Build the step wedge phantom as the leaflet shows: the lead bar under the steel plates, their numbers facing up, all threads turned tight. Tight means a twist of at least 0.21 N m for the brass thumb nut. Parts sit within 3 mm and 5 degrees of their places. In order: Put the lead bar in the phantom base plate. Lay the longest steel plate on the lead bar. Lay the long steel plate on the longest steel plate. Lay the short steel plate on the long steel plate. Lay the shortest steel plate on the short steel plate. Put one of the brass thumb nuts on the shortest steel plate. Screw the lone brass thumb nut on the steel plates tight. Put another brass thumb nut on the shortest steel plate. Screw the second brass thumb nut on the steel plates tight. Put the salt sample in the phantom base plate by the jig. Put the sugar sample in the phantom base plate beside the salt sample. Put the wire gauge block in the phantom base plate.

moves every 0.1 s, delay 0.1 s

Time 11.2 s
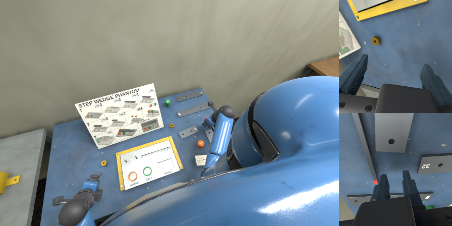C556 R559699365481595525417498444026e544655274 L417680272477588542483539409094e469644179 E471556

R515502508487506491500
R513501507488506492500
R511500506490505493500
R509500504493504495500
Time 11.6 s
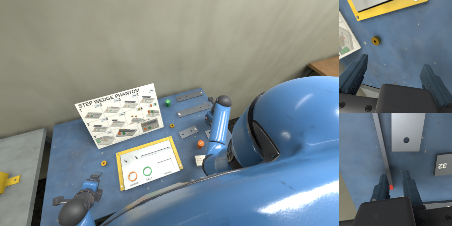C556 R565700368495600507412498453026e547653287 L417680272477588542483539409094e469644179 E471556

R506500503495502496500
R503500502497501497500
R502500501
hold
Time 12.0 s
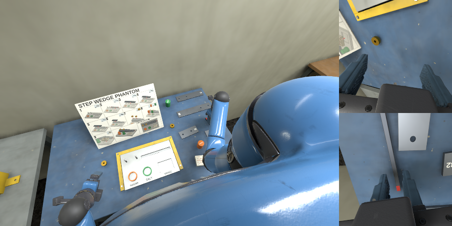C556 R568700370500600500410500456026e548651293 L417680272477588542483539409094e469644179 E471556

hold
R499504500
R499508500
R500513500
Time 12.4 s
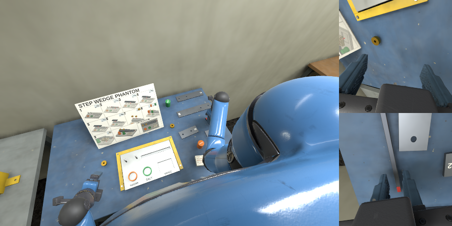C556 R568701370500600500410500456026e548651293 L417680272477588542483539409094e469644179 E471556

R500516500
R500514499
R500510499
R500506500
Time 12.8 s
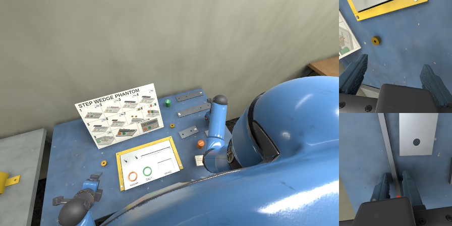C556 R568708370500600500410500456026e548652292 L417680272477588542483539409094e469644179 E471556

hold
hold
R500500500500500500474
hold
hold
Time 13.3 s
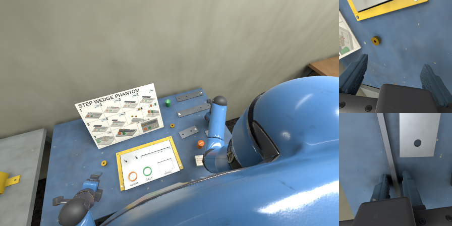C556 R568709370500600500410500456026e548652292 L417680272477588542483539409094e469644179 E471556

hold
hold
hold
R500499500
R500496500
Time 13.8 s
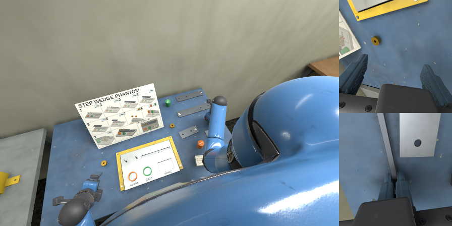C556 R568709370500600500410500456008e548652292 L417680272477588542483539409094e469644179 E471556

R500491500
R500486500
R500482500
R500484499
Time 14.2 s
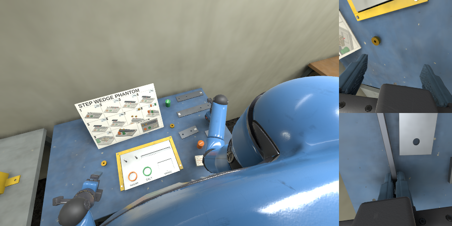C556 R568705370500600500410500456008e548652292 L417680272477588542483539409094e469644179 E471556

R500489500
R500493500
hold
R500498500
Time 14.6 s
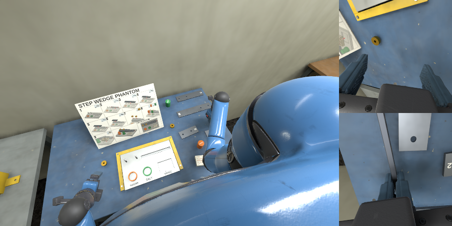C556 R568700370500600500410500456008e548651293 L417680272477588542483539409094e469644179 E471556

R500498500499500500500
hold
hold
R497498498500498499500
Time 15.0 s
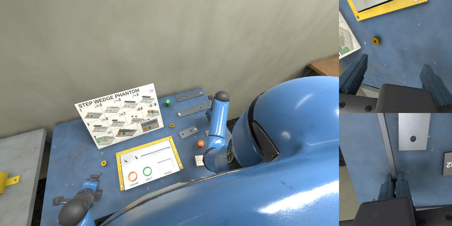C556 R568700370500600500410500456008e548651293 L417680272477588542483539409094e469644179 E471556

R494497496501496497500
R489495494502492494500
R484493492503489492500
R481492490504487492500
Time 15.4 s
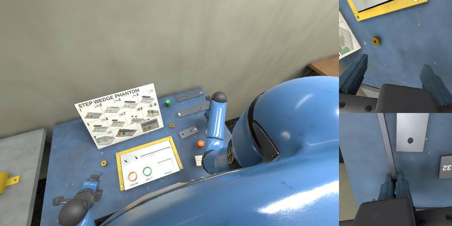C556 R565699368505600502414505450008e546652290 L417680272477588542483539409094e469644179 E471556

R479492490504485491500
R478492490505485491500
R478492490506485492500
R479492490506485492500
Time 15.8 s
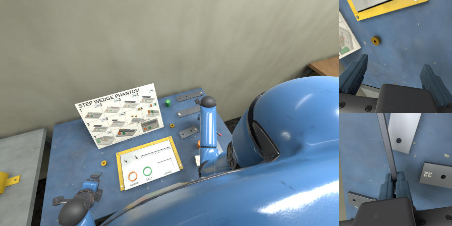C556 R556696364517598511429520433008e543654279 L417680272477588542483539409094e469644179 E471556

R478492491507485492500
R477492491508485493500
R477493491508485493500
R477494491508485493500
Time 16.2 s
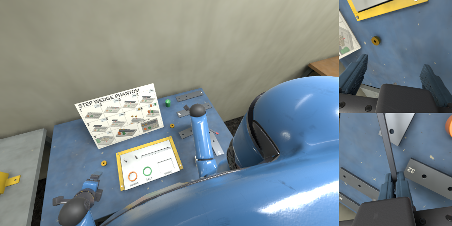C556 R546692360524593527449536422008e543655266 L417680272477588542483539409094e469644179 E471556

R477494491508485494500 L501500501500500500460
R477494491508485495500 L503500505500499498460
R477494491509485495500 L507499511501498495460
R476494491510485496500 L514499521501497490500
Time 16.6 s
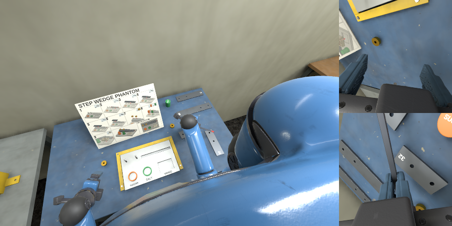C556 R535689356525586544473550418008e547653256 L418680273478588542484539409094e468644180 E471556

R475495491510485496500 L521500530500496487500
R475496492510485497500 L526500536499494484460
R475496492510484498500 L530499538499494482461
R474496491510484498500 L532499538498494482500
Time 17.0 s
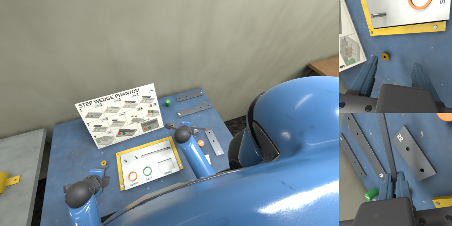C556 R524687352517576562495564423008e556651247 L426680286491591541498541409054e458650190 E471556

R474496490510485498500 L533499537496494483500
R475496490511485499500 L534498536494494483500
R474497490511485500500 L535498535493494482500
R474498490510485501500 L536498533493494483500
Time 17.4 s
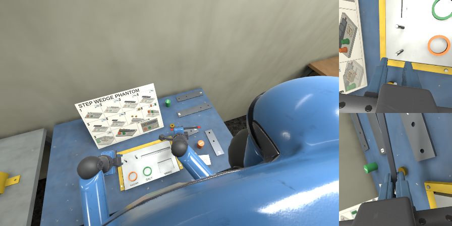C556 R513685347502565576514575436008e566648244 L441680303512593536517534407028e450654209 E471556

R474498489510485501500 L536498532492495484500
R473498489511485502500 L537498532491495484500
R473499489510485502500 L538498531490495484500
R476502490509486503500 L538498529489496485500
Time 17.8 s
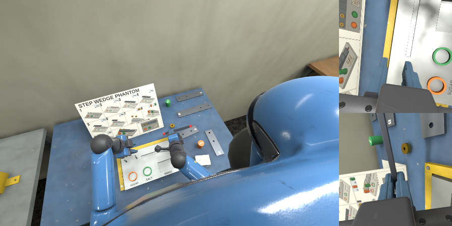C556 R501685342482551584525585454008e574645245 L457679317532591526532516407028e447654228 E471556

R479505491508488503500 L537498528489496485500
R485507493506491502500 L538498528488496486500
R490509495504494501500 L538497527487496486500
R495507498 L537497526488497487500
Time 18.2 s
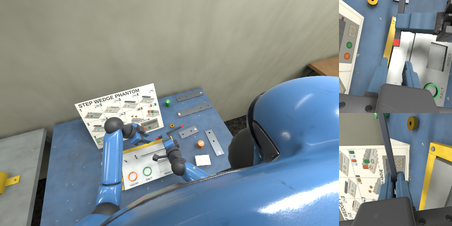C556 R491687338465540585529591469008e578644247 L474679330550585513539491408028e447650246 E471556

R499504500 L535497523488497488500
R501502500500500500500 L528497518490498491500
L519498513493499494500
R500499499 L512499508496499495500
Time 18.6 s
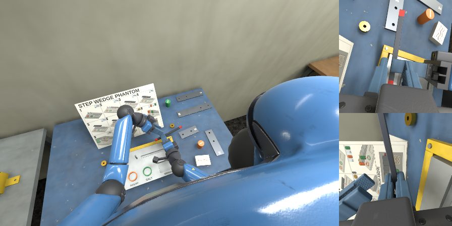C556 R490689338462539584529591471008e577645247 L489678340564577500538468414028e449643261 E471556

R500499499501500500500 L508499505497499497500
L504499502
R500499500 L501499501500500499500
L500500500
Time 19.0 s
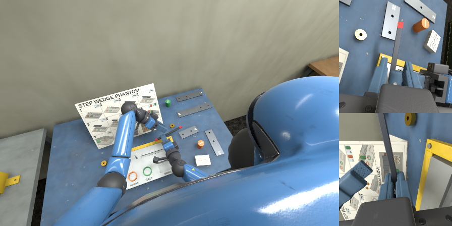C556 R490689338462538584529591471008e577645247 L494677343568574497538461416028e450640266 E471556

hold
hold
L503503499
L506506499
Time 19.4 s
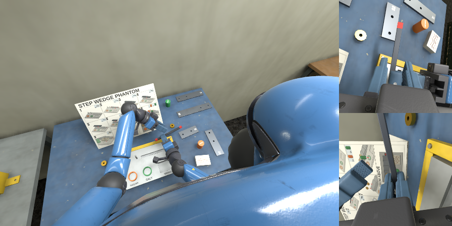C556 R490689338462538584529591471008e577645247 L494677343568573497537461416028e450640266 E471556

L508508499
L509510500
L509511499
L509510499501500501500
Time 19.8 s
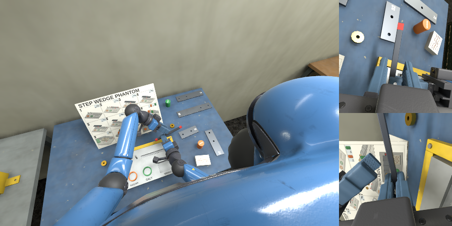C556 R490689338462538584529591471008e577645247 L497682343568573497537461416028e451641265 E471556

L508509499
L507507499
L505505500
L502503500
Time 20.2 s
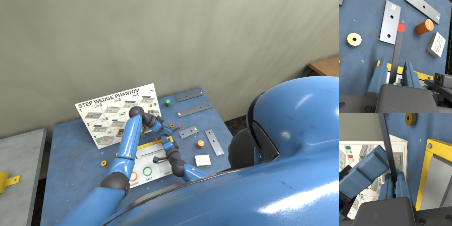C556 R490689338462538584529591471008e577645247 L501686343568574497537462415028e453641265 E471556

hold
hold
L500499500500500500472
hold
hold
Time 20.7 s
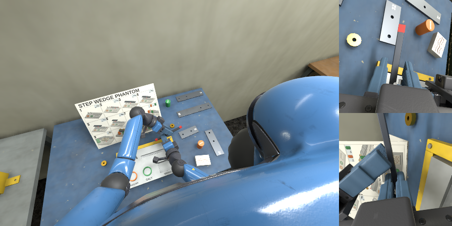C556 R490689338462538584529591471008e577645247 L501686343568574497537462415028e453641265 E471556

hold
L500500500
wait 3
R500499499500500500514
hold
hold
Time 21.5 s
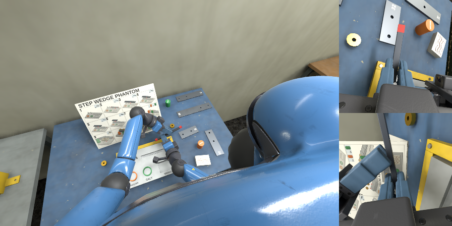C556 R490689338462538584529591471008e577645247 L501686343568574497537462415011e453641265 E471556

hold
R500500500
hold
R501499497
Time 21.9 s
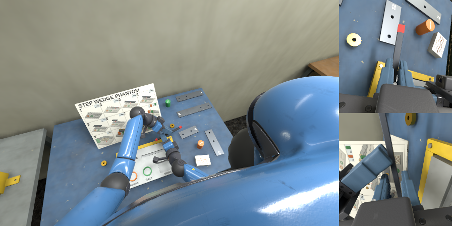C556 R490689338462538584529591471022e577645247 L501686343568574497537462415011e453641265 E471556

R504496492
R511492485499500499500
R520489477497501497500
R530491481493503495500
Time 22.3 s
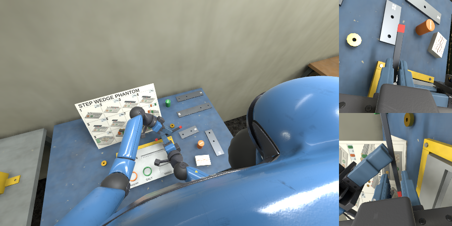C556 R494687333463540584530590470022e582643247 L501686343568574497537462415011e453641265 E471556

R537496495489505492500
R538500506487506490500 L498500497500500501500
R535501512487506490500 L495502493502501502500
R532502517487506490500 L490505487504502504500
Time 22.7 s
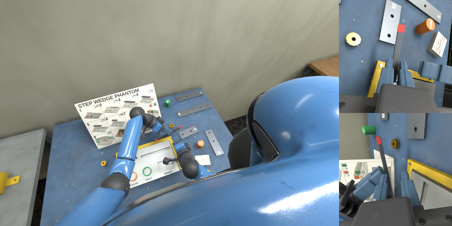C556 R509685332476558578538579453022e584637236 L500686342567575497538463415011e453641265 E471556

R531504521487506489500 L483509479507502507500
R530505525487506489540 L478513473510503510500
R529506529487506489540 L476515468512505511500
R528507532487507489540 L476515468512505510500
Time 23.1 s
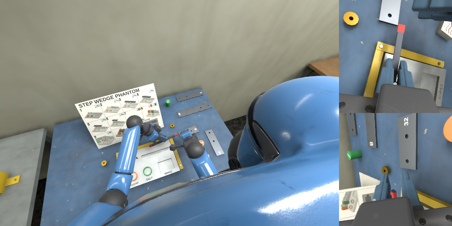C556 R524687342493575566544562435022e562643229 L493691332557582505538479410011e452647253 E471556

R526508536487507488540 L478515472510504509500
R524508540487507488536 L482513479508503507500
R522509543487508487500 L488511486506502505500
R520509545488508487500 L494508493503501503500
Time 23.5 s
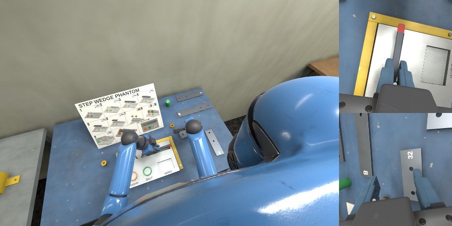C556 R535691359513586550545540420062e548652250 L484697321547587514534497406011e450653235 E471556

R517509547489507488500 L498505497
R515509547490507488500 L500503499
R513509547491507488500
R511508545491506490500
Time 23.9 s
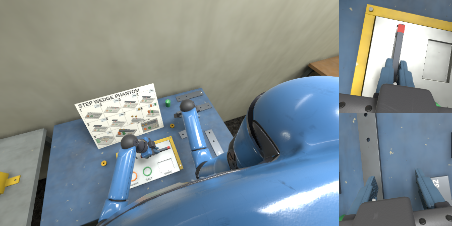C556 R542696380534588532541517410068e540654279 L483700319545588515533499406011e449654231 E471556

R510507540492505491500
R508505532495504492500
R505503522497502494500
R503502512498501497500
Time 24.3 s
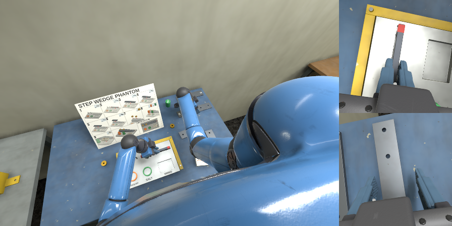C556 R546699396548586520536502407068e535647304 L483700319545588515533499406011e450654230 E471556

R501500506499501499500
R500499503
hold
hold
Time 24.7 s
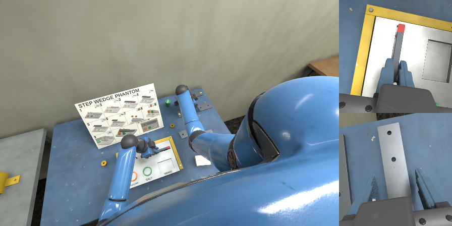C556 R547699399549585518535500406068e534644310 L483700319545588515533499406011e449654231 E471556

hold
L500500500501500500500
R500500499 L500502501
L500504501
L500504500500501499500
L500504500
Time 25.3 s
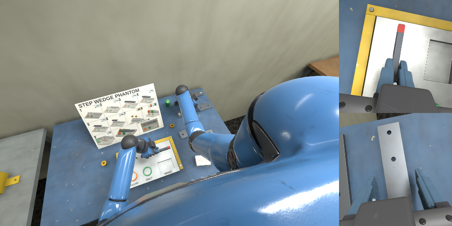C556 R547699399549585518535500406068e534645310 L483701320545588516533500406011e449654231 E471556

L499504500
L500503500
L500502499
hold
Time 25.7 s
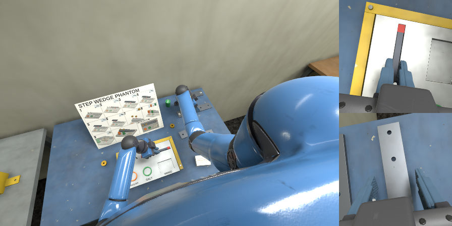C556 R547699399549585518535500406068e534645310 L483703320546587516533500405011e449654231 E471556

hold
L500501499500500501512
hold
hold
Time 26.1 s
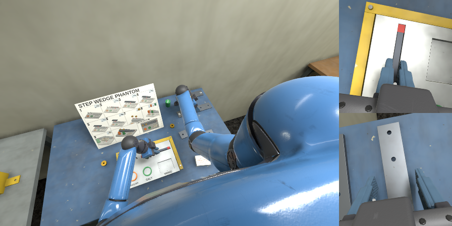C556 R547699399549585518535500406068e534645310 L483703320545588516533501405011e449654231 E471556

hold
hold
hold
L500499499
R500500501 L499493499
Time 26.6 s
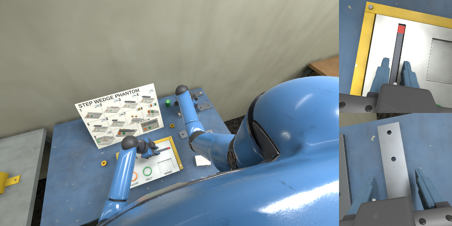C556 R547699399549585518535500406068e534645310 L483703320545588516533501405023e449654231 E471556

R500500501500500499500 L492485497501497502500
L480478493503494505500
R500500500 L470475488504491508500
L463474485505489509500
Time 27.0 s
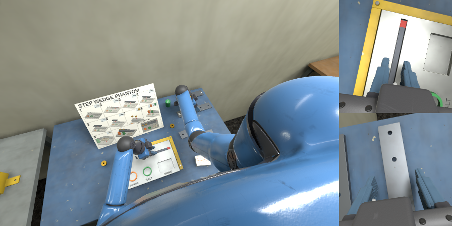C556 R547699399550585518535499406068e534644310 L477695317539589521538505408023e449654227 E471556

L459474483506488510500
L456477483506488510500
L454480482505487510500
L453483481504487510500
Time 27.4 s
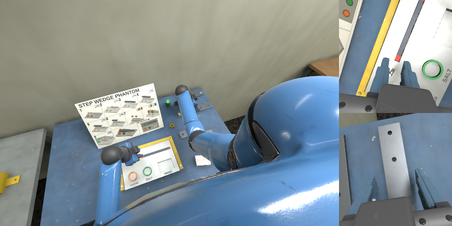C556 R547699400550585518535500406068e534644311 L458685310521591535553519417023e448655215 E471556

L452487480504487509500
L451491479503486509500
L451494479503486509500
L450497479502487508500
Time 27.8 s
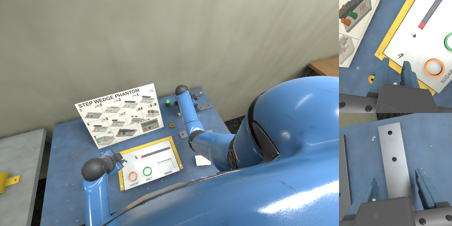C556 R547699399550585518535499406068e534644311 L437679301500591542565531431023e451654203 E471556

L451500479502487508500
L455503480502488507500
L462504482501489506500
L471504487500492505500
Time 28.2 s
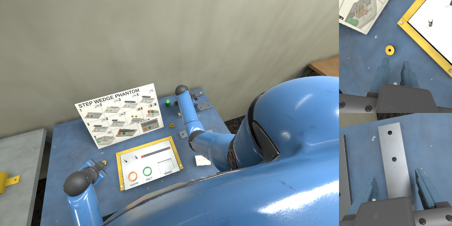C556 R547699399550585518535500406068e534644311 L417679291484589543573540445023e457652197 E471556

L480504491500495503500
L488503495500497502500
L494501497500498502500
hold
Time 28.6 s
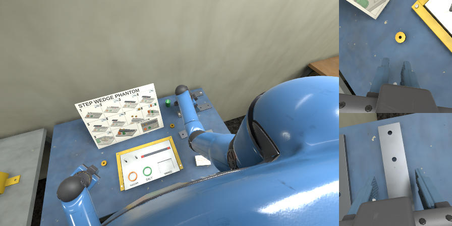C556 R547699399550585518535499406068e534644311 L409681288477588542575543450023e460652196 E471556

hold
L500500500
hold
R501503500
R501509500
